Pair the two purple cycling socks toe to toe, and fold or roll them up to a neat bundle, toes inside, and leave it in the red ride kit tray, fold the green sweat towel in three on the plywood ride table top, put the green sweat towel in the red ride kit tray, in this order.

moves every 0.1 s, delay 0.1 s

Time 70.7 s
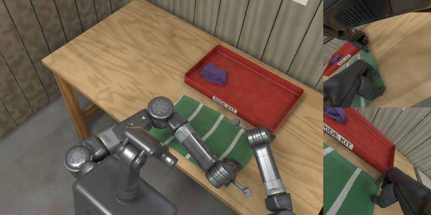C553 R597786421500600501565500576016t514525625i515568626m506543574r490540566l478539560e592753326 L564786381500600500435500424016t515475625i515433625m506456574r490460566l479461560e495731421

R498504496t501507499i501493499 L501503503t500494500i500505500
R497504496t500507500i500493500 L501503503i500505500
R497504496 L501503503t500495500i500505500
R497504497t500505500i501494500 L501503503t501494500i501505500
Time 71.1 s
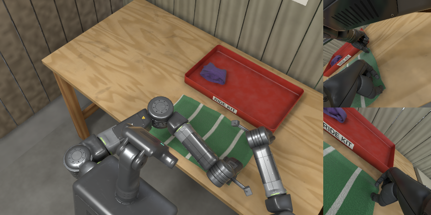C553 R596786420500600501566500575008t515530625i515562626m506543574r490540566l478539560e592753325 L565786382500600500435500424010t515472625i515438626m506456574r490460566l479461560e495731421

R497504497t500507499i501492499 L501503503t501493499i501505500
R497504496t500507499i501492499 L501504503t501497499i501506500
R497504496t500507500i501494500 L501504503t500498499i500506500
R497504496t500506500i501495500 L501504503i500506500
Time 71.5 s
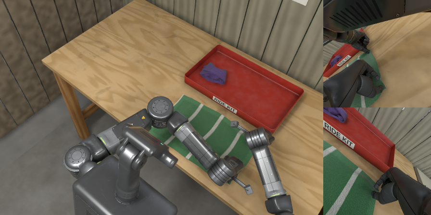C553 R595786419500600501566500575000t515535625i516556626m506543574r490540566l478539560e592753324 L566786383500600500435500424008t515473625i516443626m506456575r490460566l479461560e495731422

R497504496t500507499i500499499 L501504503i501507499e500508501
Rt500509499i500500499 Li501507498
Rt500509499 Lt501494499i501504499
Rt500508498i501491498l501500499 Lt501483496i502513496m500500498r500500499l500500499
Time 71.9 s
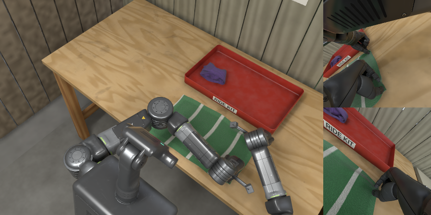C553 R595786419500600501565500576000t515539626i516558626m506543575r490540566l478539560e592754323 L567786384500600500435500424007t514474625i517448626m506456575r490460566l479461560e495733422

R500503499t502517493i503480493m500500497r500500497l501500498 L499502501t503474492i504521491m500500497r500500497l501500497
R499497499t503527487i505470487l501500497 L498496501t504469488i506528485
R498489500t503531485i506469485m500500497r500500497 L497486502t503473489i505523486m500500497r500500497
R494477503t503531485m500500497r500500497l501500497e500487507 L494476503m500500497r500500497l501500497
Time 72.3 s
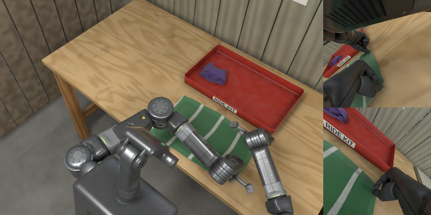C553 R595785419499600500566500575000t515539625i516554626m506543572r490540564l479539557e592753324 L566785384500600500435500424000t513463623i518457623m506456571r490460563l479461557e495732422

R491469506500500499500i506470485m500500497r500500497 L490469504m500500497
R490469506m500500497r500500497l501500498 L489470505t507473489i505522487m500500497r500500497
R492476506m500500497r500500497l500500498 L490477505m500500497r500500497l500500498e493482505
R496487504m500500497l500500498 L494487503m501500497l500500498
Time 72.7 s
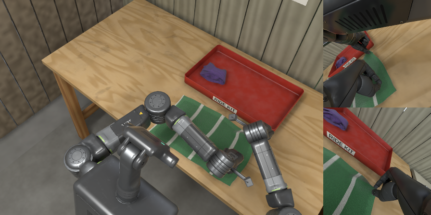C553 R592774421500600500566500575000t515538625i516554626m506543568r490540560l479539555e592747328 L563774386500600500435500424000t510461623i518457623m506456567r490460560l479461554e492726425

Rm500500497r500501497l500500498 Li504520488m501500497r500499498l500499498
Rm500500497l500501498 Lt508474489m500500497r500499498
R499499500 Lt508476490i504518489m500500497l500499498
Rm500501498r500501499 Lt506485495i503510495m500500497r500499497
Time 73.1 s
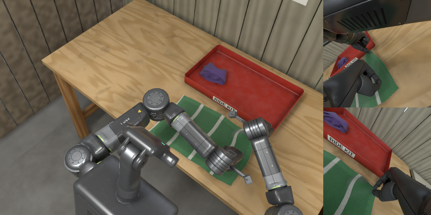C553 R592773421500600500566500575000t515538625i516554626m506544564r490541558l479540552e592747329 L563773386500600500435500424000t510460623i518456623m506456564r490460557l479460552e492724425

Rl500501499 Lt505491497i502506497r500500498
Rr499501499 L499498499t504497498i501499500m500500501r500500501l500500501
Rm500501499r499501499l500501499 L500498499t503509500i500485502m500501506r500501506l501501505
L501498498t502518501i498476502m500501511l500501505
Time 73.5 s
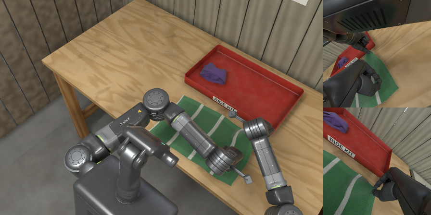C553 R592773422500600500566500575000t515538625i516554626m506545563r490541557l478541551e592747329 L563773386500600500435500424000t512462622i519451624m507456564r491460558l479460552e492724425

Rr500502499 L501498498i497476502r499500508
L501498498i498486500m500499506r499499504
L501499499t500503500r500499503l500500502
L502502498r500500502
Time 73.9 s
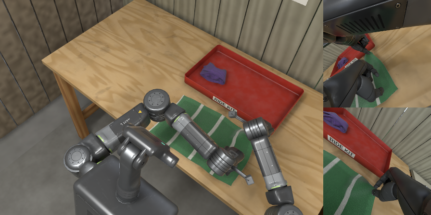C553 R592773422500600500566500575000t515538625i516554626m506545563r490543556l478542551e592747329 L564772385500600500435500424021t514478624i516428626m507457573r490460565l478460556e492724424

L503505497i499500500
L504507496500499500500t501499501l500500502
L505508496i500501500
L505508496i499502500
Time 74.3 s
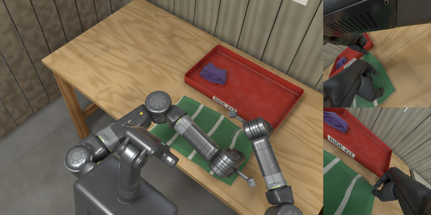C553 R592773422500600500566500575000t515538625i516554626m506545563r490543556l478542551e592747329 L566775384500600500436500423020t514478624i515428626m507456574r490460566l478461559e494725422

L504507496l501500501
L502504497500499499500
hold
hold
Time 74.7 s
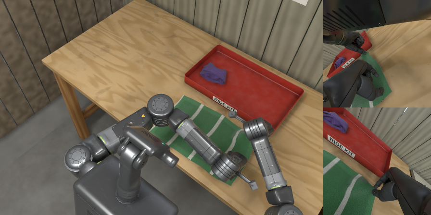C553 R592773422500600500566500575000t515538625i516554626m506545563r490543556l478542551e592747329 L567777383500600500436500423019t515477625i515430626m507456574r490460566l479461559e495727420

hold
L499506499
L500514499500501500500
L500518499
L500516499
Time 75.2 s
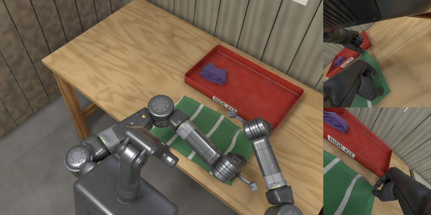C553 R592773422500600500566500575000t515538625i516554626m506545563r490543556l478542551e592747329 L567781382500600500436500423019t515477625i515430626m507456574r490460566l479461559e496729420

L499514499
L498512500
L498507500
L498503500
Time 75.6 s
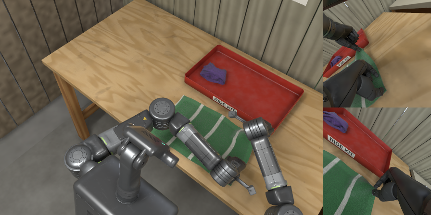C553 R592773421500600500566500575000t515538625i516554626m506545563r490543556l478542551e592747329 L568786382500600500436500423019t515477625i515430626m507456574r490460566l479461559e496732420

R499499500 Li501500500
hold
Lt501499500
L499503501t500494500i500505500
L500503501
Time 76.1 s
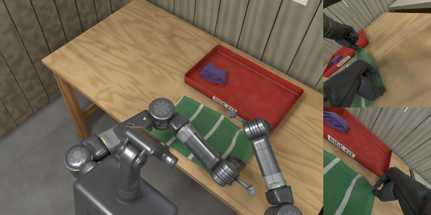C553 R592773421500600500566500575000t515538625i516554626m506545563r490543556l478542551e592747329 L568786382500600500436500423019t515477625i515430626m507456574r490460566l479461559e496732420

L501503502i500505500e500499500
L500503502t500494500i500506500
L500503503t501494500i501506500
L501503503t501494500i501507500e500507501
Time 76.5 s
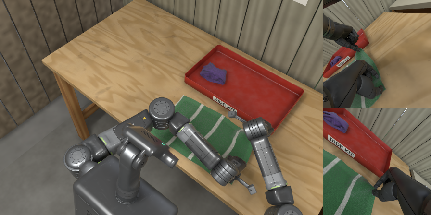C553 R592773421500600500566500575000t515538625i516554626m506545563r490543556l478542551e592747329 L568786383500600500436500423011t514472625i515435626m507456574r490460566l479461559e496731420

L501503503t501493499i501507499e500511501
L500503503t501493499i501507499e501513500
L500503503i501506500e500510501
L500503502t500495500
